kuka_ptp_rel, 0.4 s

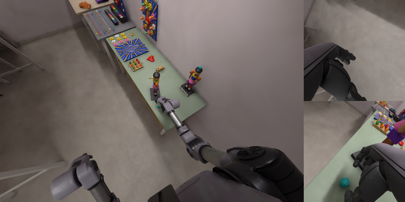R joints 3 3 80 16 -47 -12, 488 -256 51, 0 10 -100, 99 14 1, 34, tips 16 13 113, 24 80 114, 5 43 74, -11 40 66, -27 37 59. L joints -15 3 140 -10 -108 -12, 276 328 274, -34 28 -90, -93 1 36, 96, tips 15 12 123, 26 -105 124, 5 -106 125, -16 -106 122, -40 -102 103. Torso joints 625. Base. Head -28 66. Camera 213 -28 935, 36 -19 -91, -47 -88 0

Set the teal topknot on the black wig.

R: PTP_REL {A1 2.26, A2 -0.52, A3 -7.08, A4 0.21, A5 4.43, A6 -1.60}
R: GRIP(23.9)
R: SET_thumb({thumb_x -0.4, thumb_y 5.0, thumb_z 0.2})
R: SET_index({index_x -0.4, index_y -3.2, index_z -0.1})
